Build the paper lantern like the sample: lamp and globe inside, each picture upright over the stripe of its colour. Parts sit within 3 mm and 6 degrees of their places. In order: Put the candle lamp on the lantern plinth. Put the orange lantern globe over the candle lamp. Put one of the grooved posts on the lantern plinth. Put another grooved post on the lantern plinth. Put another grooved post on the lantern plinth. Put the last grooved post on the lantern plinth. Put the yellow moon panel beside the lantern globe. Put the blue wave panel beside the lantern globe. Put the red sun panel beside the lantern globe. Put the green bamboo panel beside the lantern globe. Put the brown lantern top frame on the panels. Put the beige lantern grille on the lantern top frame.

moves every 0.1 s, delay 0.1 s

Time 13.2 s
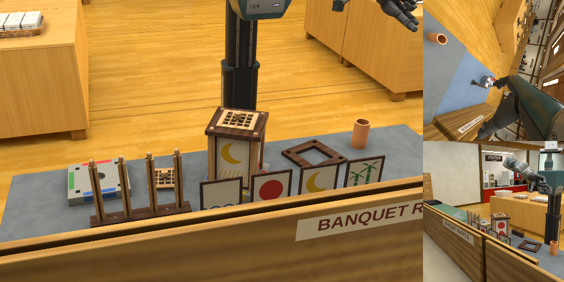C531 R634583539571560464537512592096t515488623i524605624m506606625r490540566l479539560e515533552

R532517518518506484500e509552487
R530517515520509484500e509554490
R527517511521511485500
R524519508522513487500
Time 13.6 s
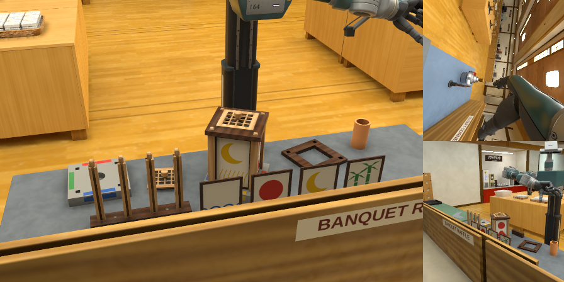C531 R648590545581552471546476586096t515488623i524605624m506606625r490540566l479539560e520553547

R520522504523515488500
R516526500523517491500
R512530497524518494500
R507534496524518496500
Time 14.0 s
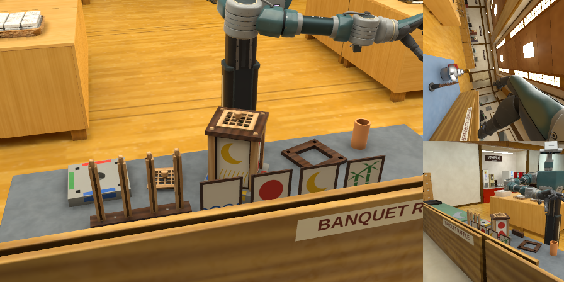C531 R657599545581550470557443559096t515488623i524605624m506606625r490540566l479539560e523579547

R503540496524518498500
R499545495523518501500e502554523
R492551487516520506500e499551525
R481556477503522513500e496544524
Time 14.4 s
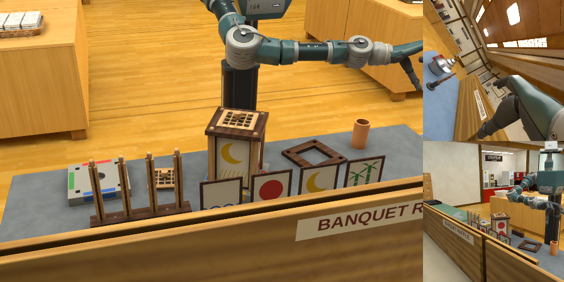C531 R657618542573561468567429519096t515488623i524605624m506606625r490540566l479539560e524602555

R472557472494520519500e493536521
R466554474491517523500e493529519
R463552479491514524500e493526518
R462548486493510524500e493522517
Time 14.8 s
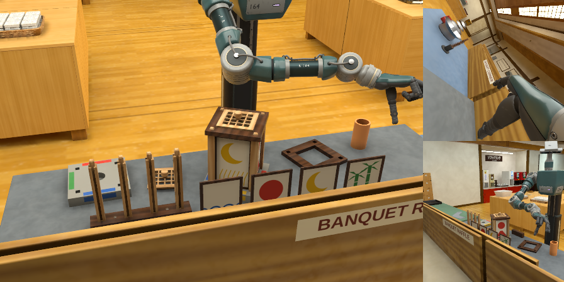C531 R643643529541574447588452500096t515488623i524605624m506606625r490540566l479539560e521619564

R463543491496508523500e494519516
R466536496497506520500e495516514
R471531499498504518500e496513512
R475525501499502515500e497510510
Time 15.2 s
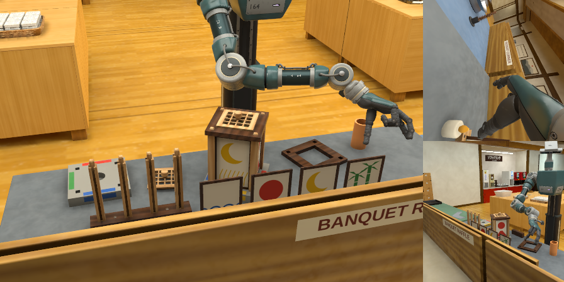C531 R627661525510579440598482493096t515488623i524605624m506606625r490540566l479539560e518628571

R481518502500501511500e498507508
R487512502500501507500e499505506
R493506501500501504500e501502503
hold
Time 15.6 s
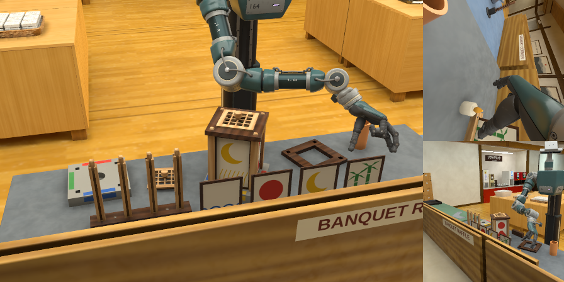C531 R619669526498580440600496491096t515488623i524605624m506606625r490540566l479539560e516631575

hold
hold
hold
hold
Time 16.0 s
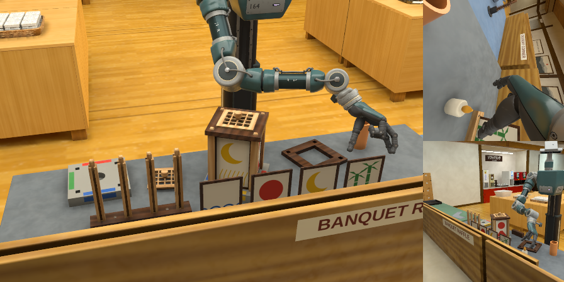C531 R619669526497580440600497491096t515488623i524605624m506606625r490540566l479539560e517632575

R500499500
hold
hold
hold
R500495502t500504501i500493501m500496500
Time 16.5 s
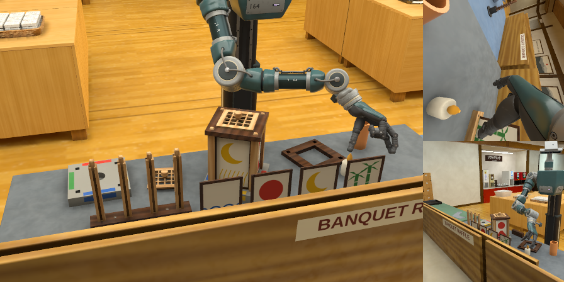C531 R619669525497580440600497491096t515488623i524605624m506606625r490540566l479539560e517631575

R499491502502502500500t500509501i500488501m500491500
R498490502505506500500t500511501i500486501m500488500
R497493502508510499500t500513500i500488500m500488500
R496496503510513498500t500512500i500496500m500488500
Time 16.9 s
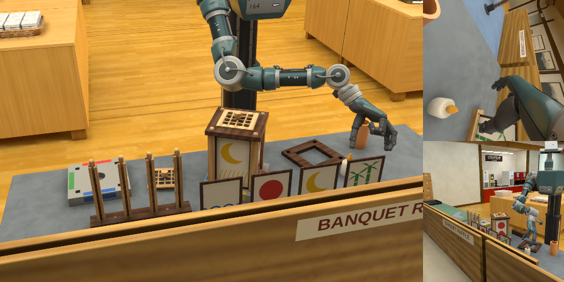C531 R618666526494583444599497485081t515498624i524592626m506596625r490540566l479539560e517631575

R494499504511514497500t500506500i500496500m500495500e505499500
R494500503511514497500t500505500i500497500m500495500e502496495
R494500502510514496500t500505500i500498500m500499500l500500499e502497497
R494501503511515496500t500512500i500496500m500495500r500500498l500500498e501498498
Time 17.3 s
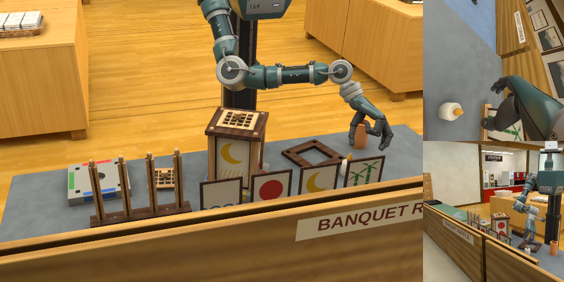C531 R615666527488591461594497465065t515507624i524586626m506588625r490540566l479539560e519631575

R493501503511515495500t500502500i500499500m500499500r501500500l500500499e499498497
R493501503510514495500t500497500m500499500r500500501e498501499
R493501503509514494500r500500501l500500501e498504504
R493501503509514493500
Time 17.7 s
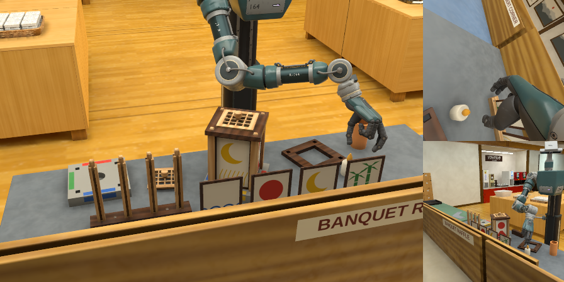C531 R612667529489597478584497445060t515510624i524585626m506585625r490540566l479539559e518631575

R493501503509514493500t500499500
R493501504509514493500
R493502504508515492500
R492502504508515491500
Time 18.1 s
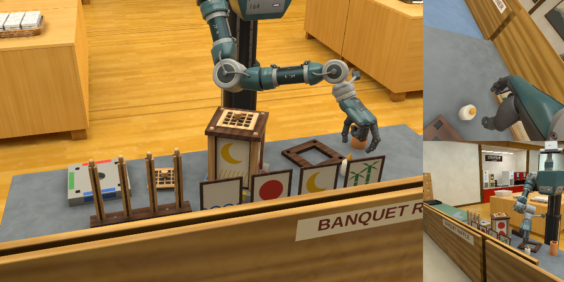C531 R610667531497600494570497428062t515508624i524585626m506585625r490540566l478539560e517634578

R492502504507514491500
R493501504506514491500
R493501505506514490500
R492502505506514490500
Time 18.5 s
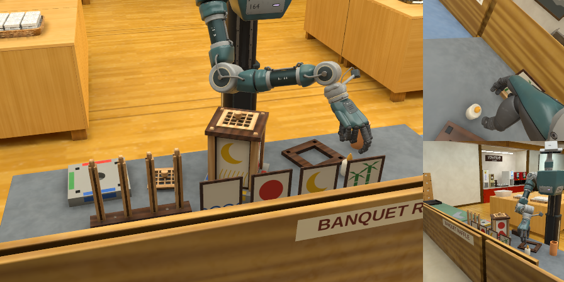C531 R607668532511599503552497415062t515508624i524585626m506585625r490540566l478539560e515639584

R492502505505514490500
R492502505504514489500e489508512
R492503505504514489500e485506508
R492503505503514489500e486507511
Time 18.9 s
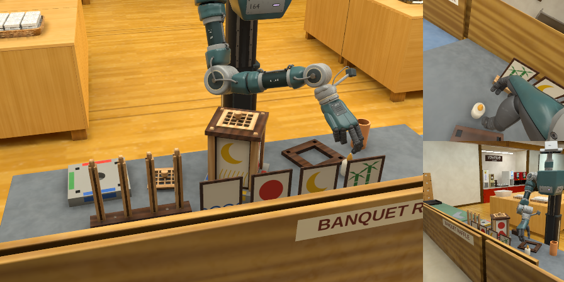C531 R604669534528596507532497405062t515508624i524585626m506585625r490540566l478539560e511643591

R493502505503514489500e487507512
R493502506502514489500e486506512
R493502506501514488500e488507516
R493503506501514488500e488508518
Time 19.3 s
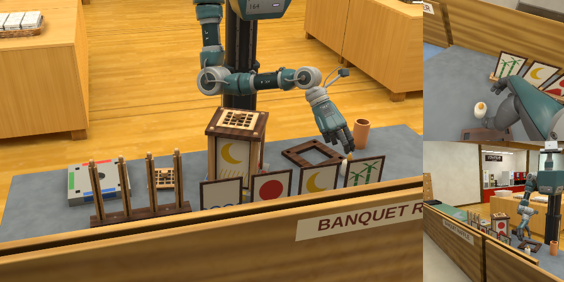C531 R601670536545589503511497401062t515508624i524585626m506585625r490540566l478539560e505646596

R493504506500514488500e489506516
R495505506499513489500e492506519
R496507506499511491500
R500509504500507494500
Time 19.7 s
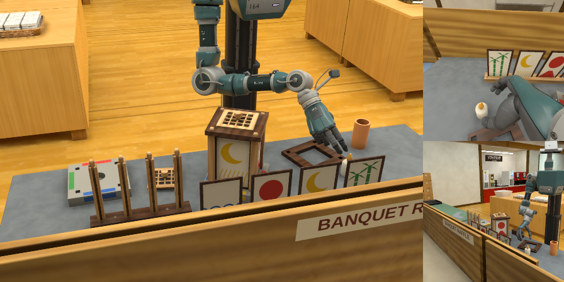C531 R598671537559580493491497400062t515508624i524585626m506585625r490540566l478539560e500649604

R503509502500504497500
R503506501
hold
hold
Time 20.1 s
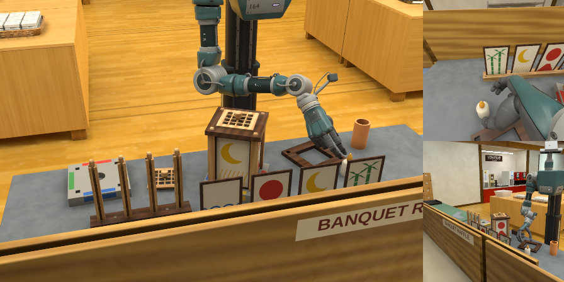C531 R599674538562578489485498401062t515508624i524585626m506585625r490540566l478539560e501650609

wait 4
R502503500
R505507499t500501500
R508513498501499500500m500499500
R510516498m501500500
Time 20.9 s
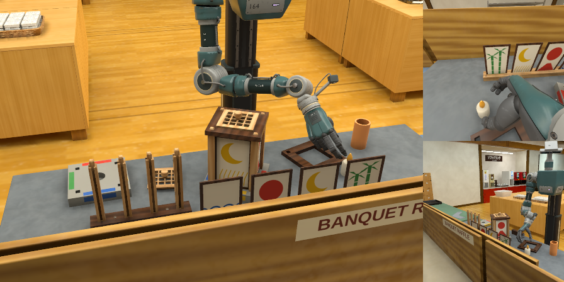C531 R600676537562578489485498401062t515508624i524585626m506585625r490540566l478539560e502650609

R510516498t500505500i500498500m500498500r500500499l500500499
R509514499500500499500t500502500m500498500r499500500l501500500
R508513499t500503500r500500499
R508513500t500508500i500496500m500495500r500500498l500501498
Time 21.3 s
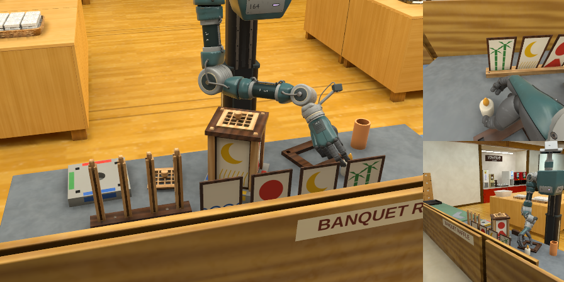C531 R604683536562578491486499401057t515511624i524584626m506584625r490540566l478539559e506650609

R507511500t500504500i500495500r500500501l500501500
R505508500t500504500m500495500r500500501l500500501
R503504501t500503500i500495500m500495500
Ri500495500m500495500e500499496
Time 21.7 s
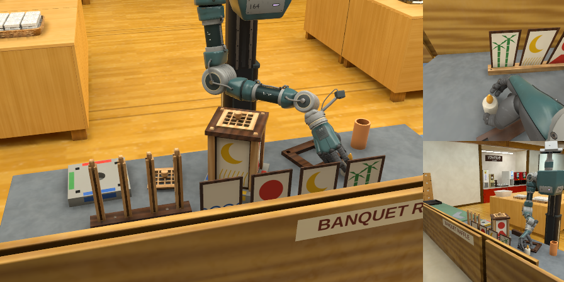C531 R606687536562578491486499401048t515516624i524579626m506579625r490540566l479539559e509650609

Rt500504500i500494500m500495500
R500500500t500504500i500494500m500495500
Rt500504500i500494500m500495500
Rt500504500i500494500m500495500
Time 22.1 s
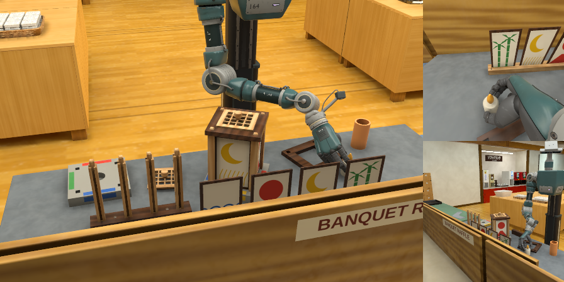C531 R607688536562578491486499401038t515520624i524573626m506573625r490540566l479539560e509649608

Rt499500500i500498500m500499500
Rt500506499i499497499m500498499r500500499l500500499
Rt501513497i499495498m500496498r500500497l501500497
Rt501516497i499493498m500494498
Rt501515497r500500497
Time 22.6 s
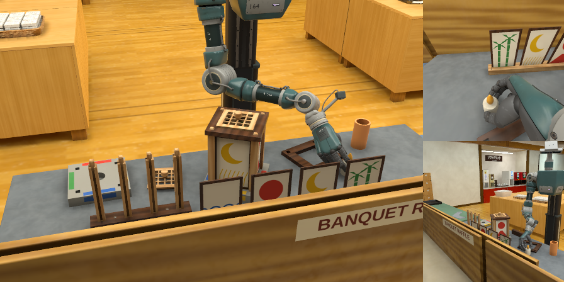C531 R607688536562578491486499401034t515521624i524570625m506571625r490540565l479539558e509649608

Rt501515497i499491498m500493498r500500497l501500497
R500499501
R500494501r500500497
R500488501r500500497l500500498
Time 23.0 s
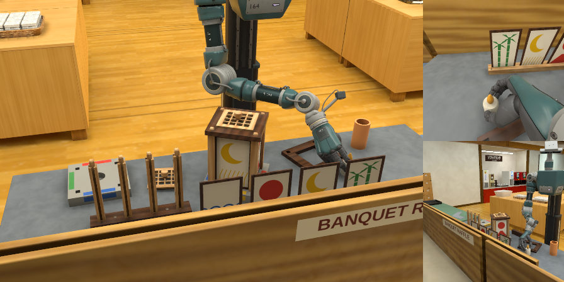C531 R607688536562578491486499401033t515522624i524570625m506570625r490540561l479539555e509649608

R500478501
R500468500
R498457498r500501498l500501498e499498491
R496449497500501500500e495495480
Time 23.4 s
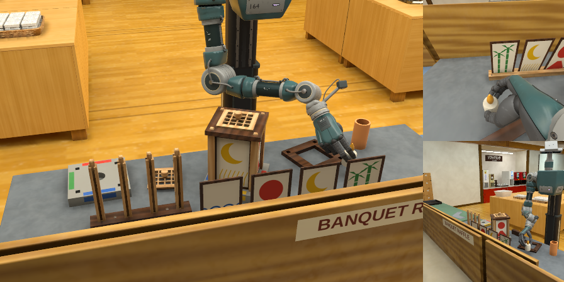C531 R606677536563578491486499401033t515522624i524570625m506570625r490540559l479539553e508649607

R493446495e493492472
R490447494500502500500i499492499r499501499l500501499e491489467
R485448492500502500500e489486464
R482450490500502500500e486482460
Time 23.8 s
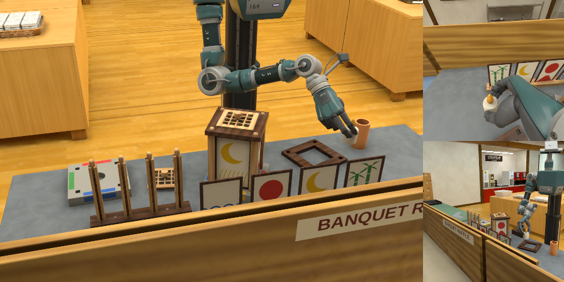C531 R603654533562577489484499401033t515522624i524570626m506570625r490541557l479541551e505646597

R477453488500503500500t502515497r500502499l500501499e485481464
R473456486500503501500e485482469
R468460484500504501500e484485477
R464464483500504500500e482487483
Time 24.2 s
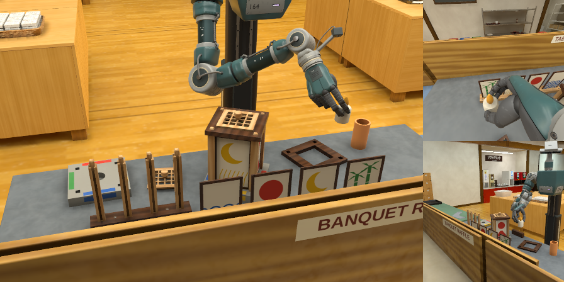C531 R592634527561578487480499402033t515522624i524570626m506570625r490543556l478542551e499639582

R460470482500504500500e478490488
R456476482500505500500e475491492
R453482483500506500500e471492496
R452486483500505500500e468492499
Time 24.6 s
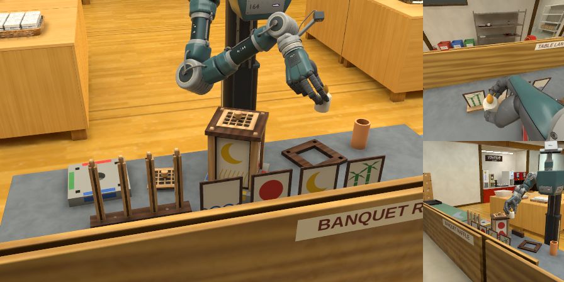C531 R573622520560578482473499404033t515522624i524570626m506570625r490543556l478542550e489634577

R451490484500505500500e465493503
R450493486500506500500e464493507
R449497488500506501500
R448500488500505501500
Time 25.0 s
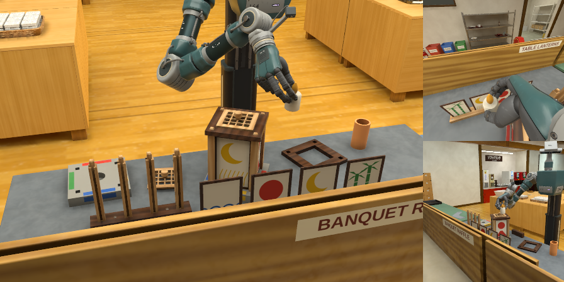C531 R551618513559578478465499406033t515522624i524570626m506570625r490543556l478542550e474631578

R448501490500505500500
R447502492500506500500
R447502493500506500500e461489522
R447502494500506501500
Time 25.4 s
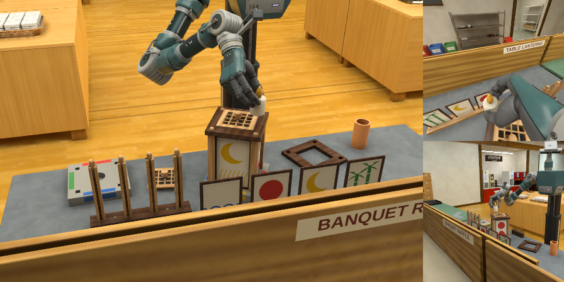C531 R528619508557578473458499409033t516522624i524570626m506570625r490543556l478542550e458629586

R447502496500506501500
R447502498500505500500
R446502500500505500500
R446502501500506500500
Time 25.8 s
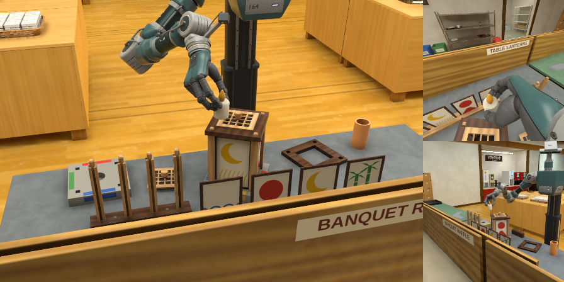C531 R505620506554578469451499413033t516522624i524570626m506570625r490543556l478542550e443623597

R447502502500506501500
R447502504500506501500
R447502506500506500500
R447502507500506500500
